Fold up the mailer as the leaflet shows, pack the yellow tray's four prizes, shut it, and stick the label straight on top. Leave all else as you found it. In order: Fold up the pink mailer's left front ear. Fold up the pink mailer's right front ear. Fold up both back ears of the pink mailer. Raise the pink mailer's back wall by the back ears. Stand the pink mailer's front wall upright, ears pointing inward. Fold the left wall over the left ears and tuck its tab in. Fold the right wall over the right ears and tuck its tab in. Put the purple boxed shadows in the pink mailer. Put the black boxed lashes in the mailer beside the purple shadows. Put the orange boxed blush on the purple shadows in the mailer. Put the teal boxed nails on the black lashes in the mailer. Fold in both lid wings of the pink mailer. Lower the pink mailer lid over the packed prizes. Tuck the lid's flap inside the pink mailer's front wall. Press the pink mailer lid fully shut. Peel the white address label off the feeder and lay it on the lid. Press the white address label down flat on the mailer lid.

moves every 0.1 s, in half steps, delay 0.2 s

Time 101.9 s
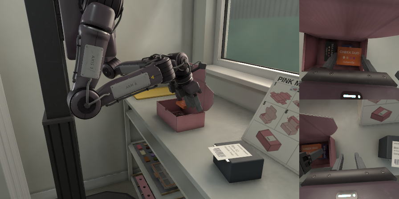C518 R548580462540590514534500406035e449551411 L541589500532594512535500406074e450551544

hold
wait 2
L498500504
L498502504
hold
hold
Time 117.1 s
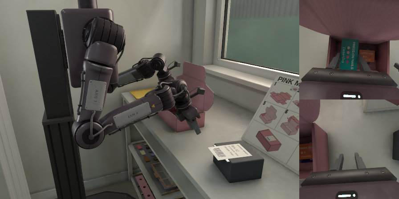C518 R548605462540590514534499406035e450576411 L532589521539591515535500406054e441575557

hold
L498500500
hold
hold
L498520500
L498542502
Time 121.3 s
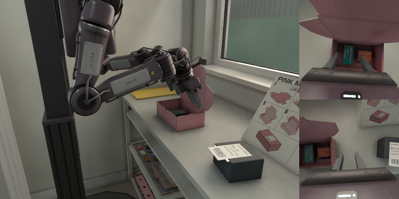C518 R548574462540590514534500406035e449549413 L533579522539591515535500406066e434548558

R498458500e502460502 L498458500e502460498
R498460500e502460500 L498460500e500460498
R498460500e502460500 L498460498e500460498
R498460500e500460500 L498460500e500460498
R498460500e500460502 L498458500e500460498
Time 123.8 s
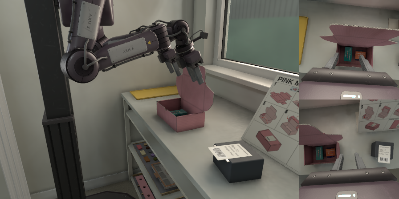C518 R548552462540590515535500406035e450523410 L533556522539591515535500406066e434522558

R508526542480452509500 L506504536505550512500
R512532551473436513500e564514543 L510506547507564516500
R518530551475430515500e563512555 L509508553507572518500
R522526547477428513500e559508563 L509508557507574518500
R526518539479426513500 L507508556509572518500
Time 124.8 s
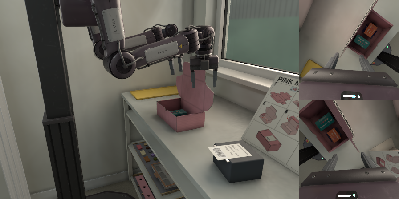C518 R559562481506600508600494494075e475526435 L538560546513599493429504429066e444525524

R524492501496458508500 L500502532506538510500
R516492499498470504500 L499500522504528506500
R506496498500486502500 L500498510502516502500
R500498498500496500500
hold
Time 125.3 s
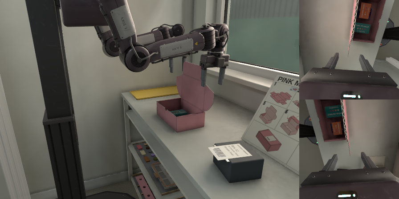C518 R567561482496600504594502535075e487522444 L539561555501600494407499463066e455522530

hold
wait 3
L498498498
hold
L498498498
hold
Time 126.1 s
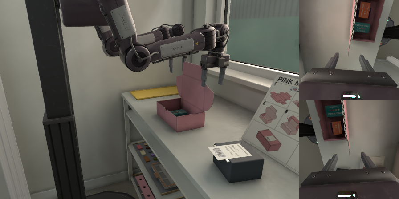C518 R567561482496600504594502535075e487522444 L539561555501600494407499463066e455522530

hold
R498512498500500500460 L498512498500500500460
R498526498500500500460 L496526498500500500460
R496536498500500500460 L496538498500500500460
R496540498500500500460 L496540500
R498538498500500500460 L498536500500498500460
R498530500500500500460 L498528498500498500461
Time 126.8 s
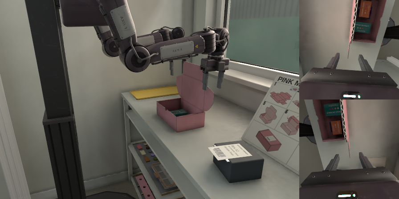C518 R567566482496600504594502535055e487522443 L539566555500600494407498463053e454522531

R498518500 L498518498
R496508498500502498500 L498508500
R494502498500508498500 L494502500502494500500
R490498498500518500500 L490500496502482500500
R478498495500538498500 L481500489502462498500
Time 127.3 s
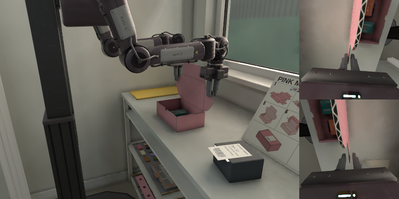C518 R567573482496600504594502535013e487523441 L539573555500600494407498462003e453523533

R470498495502556494500 L473500485502444496500
R464498496502564494500 L471502479502436494500
R464500500502566494500 L473502475500434494500
R466500504504566494500 L475502475500436494500
R468502508504566496500 L479504473500434494500
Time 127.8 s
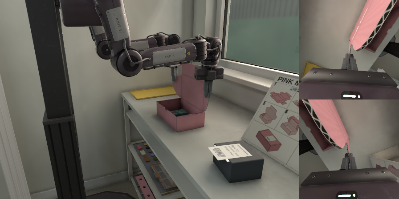C518 R561573480502600506600499496002e479525437 L534573552505600497429502430002e444525531

R469502513506570496500 L483504469498430494500
R467502516506574496500 L488504465496428492500
R469502521508574496500 L490504463496426492500
R473502523508572496500 L494504464494430492500
R479502519508560494500 L497506470494442490500
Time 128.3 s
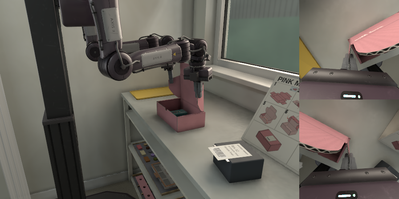C518 R553574483511599506576496435002e472526429 L529574544513599502486504401002e432527534

R481504515508544492500 L497506476496456490500
R484506507511526488500 L493508484501472486500
R484510501509514484500 L487512487503486482500
R480514497511508479500e459498478 L482516489507492476500
R478516497511506475500e447496475 L481520489507494472500
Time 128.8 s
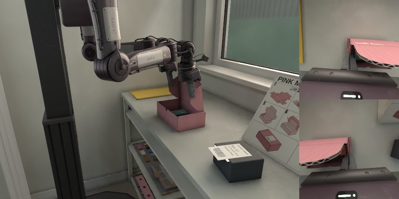C518 R547576487521598508536500407002e470527423 L528575537521598508535500406002e427526538

R480518495511504473500 L482522491509496470500e449492510
R482520495511502473500 L482522491509498472500e453490510
R484522495511500473500 L486524493509500472500
R486520495509500472500 L488524493509502472500
R486520495509500474500 L486524493511502475500
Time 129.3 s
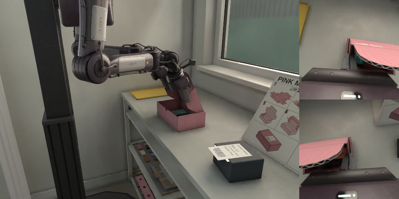C518 R542581486544588516531502405002e456525416 L524580535544588517540498409002e414524543

R488520495509500474500 L486524495511502475500
R490520496509498476500 L490522496509502476500
R492516496507498480500 L492518496509502480500
R494512498505498486500 L494514498507502486500
R496506500502498490500 L496510498504502492500
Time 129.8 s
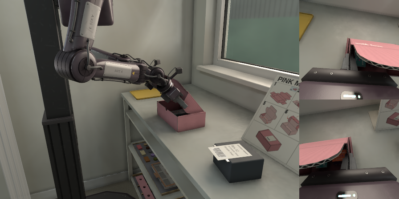C518 R539587485564573524532503405002e448522409 L521586534564573525539497408002e406522545

R496502500 L498506498502500496500
L498502498500500498500
hold
hold
hold
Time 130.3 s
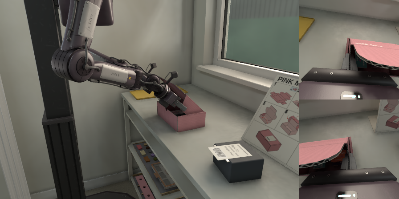C518 R539589485570567526533502406002e447521407 L520588534570567527538497408002e405521545

R498498500500500500540
R498498500500500500540
R498498500502500500540
R498498500502500500540
R498498500500500500540
R498498498500500500540
R498500498500500500540
R498500498500500500540
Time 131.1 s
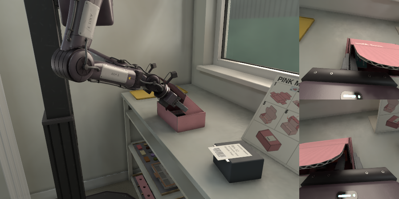C518 R539588485570567526533502406032e447521407 L520588534570566527538497408002e405521545

R498500500500500500540
R500498500500500500540
R500498500500500500538
hold
R498500498
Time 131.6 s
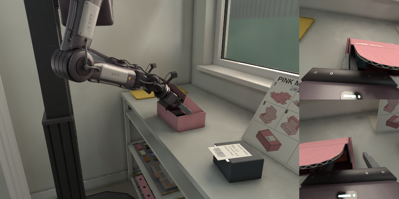C518 R539589485570567526533502406093e447521407 L520588534570566527538498408002e405522545

hold
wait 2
R496496498
R486488495
R477476487498498500500
R478460463486486499500
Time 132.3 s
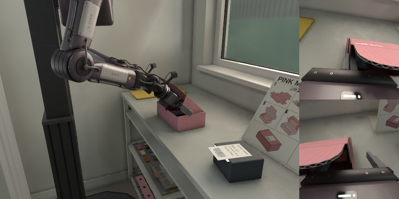C518 R539588484570567526533502406110e447521407 L520588534570566527538498408002e405522545

R485452439472472501500
R505450432460460500500
R527450439454452500500
R535438470452446502500
R534422500454444504500
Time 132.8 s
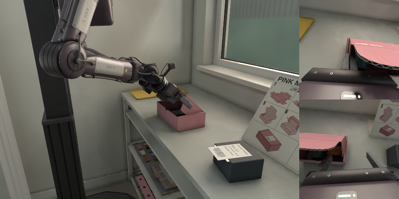C518 R535578473565572526551485415110e447515392 L520588534570566527538498407002e405522545

R531414518454444504500
R527416525454444504500
R516434545458446504500
R501458566462446508500
R488482586467450510500
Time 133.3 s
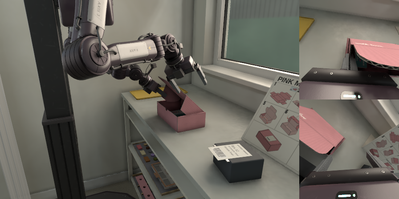C518 R545558472550584521584459465110e463516388 L520588534570566527538498408002e404521545

R479498595474456509500
R475506597478460509500
R474508593480462509500
R470512581486472507500
R469514563492484506500
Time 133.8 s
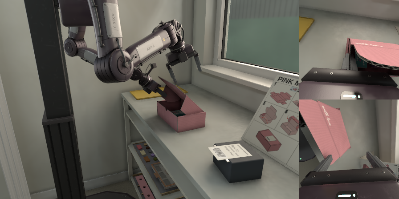C518 R542553495535593514591463518110e475525415 L520588534570566527538498407002e404521545

R472512543496492502500
R477510527
R485506511
hold
hold
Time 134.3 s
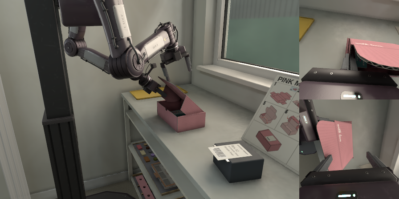C518 R535557511529595511588469535110e482525426 L520588534570566527538498407002e404521545

hold
R498500500
L498500500500500500540
L498500500500500500540
L498500500500500502540
L498500498500500502540
L498500498500500500540
L500498498498500500540
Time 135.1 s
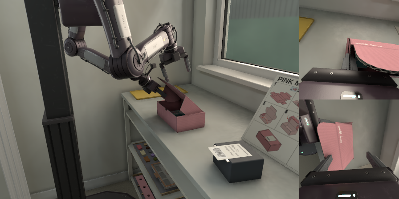C518 R535557511529595511588469535110e482525426 L520588534570566527537498407002e404521545

L500498500498498500540
L498498500500500500540
L498498498500500500540
L498498498500500500540
L498500498500500500540
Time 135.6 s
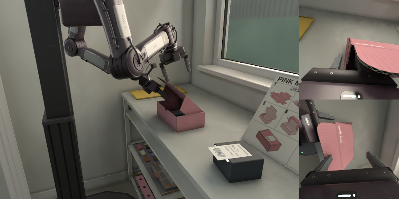C518 R535557511529595511588469535110e482525426 L520589534570567526538497407042e404521545

L498500498500500500540
L498498498500500500534
L500498500
hold
hold
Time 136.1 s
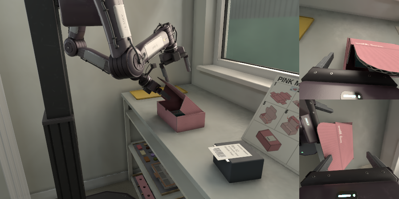C518 R535557511529595511588469535110e482525426 L520589534570567526538497407105e404521545

hold
L498498498
L494496498
L482484493
L468470496504502502500
R498498498500500500500 L455462524510512508500
L451460556517522519500
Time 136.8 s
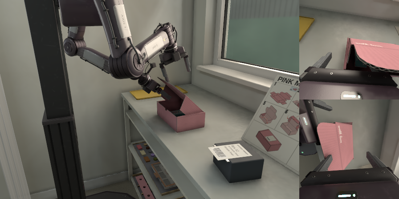C518 R535557511529595511589469535110e482525426 L519587533570567526538497407110e403521545

R498500500 L476466579527534525500e487462596
L514474583533544530500
L555480565535548530500
R498502498 L584480540533548528500
R490510494 L597480521533548528500
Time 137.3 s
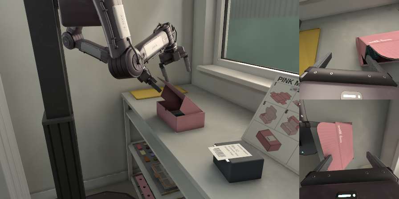C518 R534557511529595511588469535110e482525426 L512578548563574523512520403110e398513564

R481520489500500502500 L598482505531550526500
R473534485 L593490480527548523500
R469544484500500502500 L590496458523546521500
R469554484500500502500 L585500440519542519500
R469562484498500504500 L581502432517540519500
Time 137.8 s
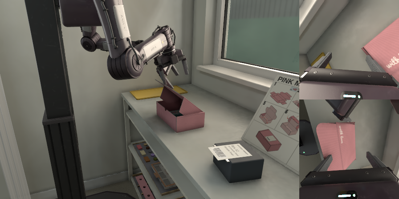C518 R531561510528595511589470535110e481525423 L538574553553582520461544419110e422517568

R473566487 L579504430517540519500
R479566489498500502500 L579506432517540517500
R484562491500500502500 L575518434517538517500
R488558493500500504500 L565530439515534517500
R492550496 L534546460510522510500
